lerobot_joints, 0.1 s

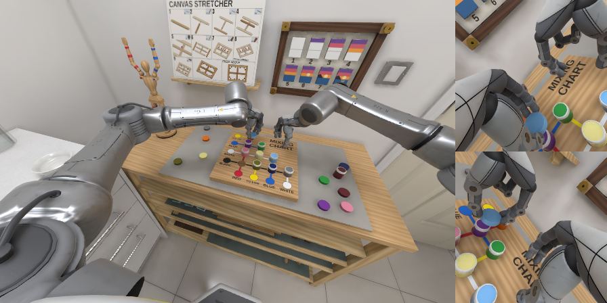R joints 78 42 -63 82 -114 62 -147, 717 -35 116, 3 2 -100, 91 42 3, 51, tips 13 17 134, 26 84 136, 7 84 136, -11 44 71. L joints 71 47 -65 104 54 -65 50, 726 89 118, 3 -1 -100, -91 41 -3, 31, tips 14 -24 134, 26 -71 136, 7 -72 135, -11 -47 60. Torso joints 624. Base. Camera 137 25 529, 71 22 -67, 30 -95 0
{"right_j1.pos": 77.7, "right_j2.pos": 42.4, "right_j3.pos": -62.6, "right_j4.pos": 82.2, "right_j5.pos": -114.5, "right_j6.pos": 62.3, "right_j7.pos": -146.9, "right_grip.pos": 49, "right_thumb_x.pos": 13.1, "right_thumb_y.pos": 17.1, "right_thumb_z.pos": 134.3, "right_index_x.pos": 25.7, "right_index_y.pos": 84.5, "right_index_z.pos": 135.8, "right_middle_x.pos": 7.2, "right_middle_y.pos": 84.1, "right_middle_z.pos": 135.6, "right_ring_x.pos": -10.6, "right_ring_y.pos": 43.6, "right_ring_z.pos": 70.8, "left_j1.pos": 71.2, "left_j2.pos": 47.5, "left_j3.pos": -64.9, "left_j4.pos": 103.6, "left_j5.pos": 54.4, "left_j6.pos": -65.5, "left_j7.pos": 50.3, "left_grip.pos": 30, "left_thumb_x.pos": 14.3, "left_thumb_y.pos": -24.3, "left_thumb_z.pos": 133.8, "left_index_x.pos": 26.0, "left_index_y.pos": -71.0, "left_index_z.pos": 135.7, "left_middle_x.pos": 7.2, "left_middle_y.pos": -72.2, "left_middle_z.pos": 135.1, "left_ring_x.pos": -10.7, "left_ring_y.pos": -47.0, "left_ring_z.pos": 60.3, "t1.pos": 623.7, "forward.pos": 0.0, "left.pos": 0.0, "turn_left.pos": 0.0}

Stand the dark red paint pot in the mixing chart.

{"right_j1.pos": 75.3, "right_j2.pos": 49.2, "right_j3.pos": -61.8, "right_j4.pos": 86.6, "right_j5.pos": -112.6, "right_j6.pos": 62.1, "right_j7.pos": -147.7, "right_grip.pos": 49, "right_thumb_x.pos": 12.9, "right_thumb_y.pos": 17.0, "right_thumb_z.pos": 133.9, "right_index_x.pos": 25.6, "right_index_y.pos": 84.6, "right_index_z.pos": 135.8, "right_middle_x.pos": 7.2, "right_middle_y.pos": 84.2, "right_middle_z.pos": 135.6, "right_ring_x.pos": -10.6, "right_ring_y.pos": 43.6, "right_ring_z.pos": 70.6, "left_j1.pos": 72.0, "left_j2.pos": 43.6, "left_j3.pos": -65.5, "left_j4.pos": 106.3, "left_j5.pos": 52.6, "left_j6.pos": -68.3, "left_j7.pos": 53.8, "left_grip.pos": 16, "left_thumb_x.pos": 15.1, "left_thumb_y.pos": -36.5, "left_thumb_z.pos": 131.7, "left_index_x.pos": 24.9, "left_index_y.pos": -64.8, "left_index_z.pos": 134.3, "left_middle_x.pos": 7.0, "left_middle_y.pos": -67.6, "left_middle_z.pos": 133.6, "left_ring_x.pos": -10.7, "left_ring_y.pos": -46.2, "left_ring_z.pos": 60.6, "t1.pos": 623.7, "forward.pos": 0.0, "left.pos": 0.1, "turn_left.pos": 0.0}
